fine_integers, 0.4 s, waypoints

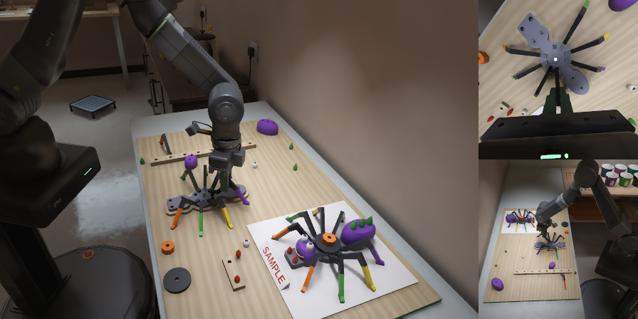R 570 54 884, 0 0 -100, 10 99 0, 7. Base. Camera 708 -548 1399, -14 81 -57, 98 19 2
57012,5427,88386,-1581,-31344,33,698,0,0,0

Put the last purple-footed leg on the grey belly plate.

57025,5467,87986,-1561,-31341,19,0,-22,13,0
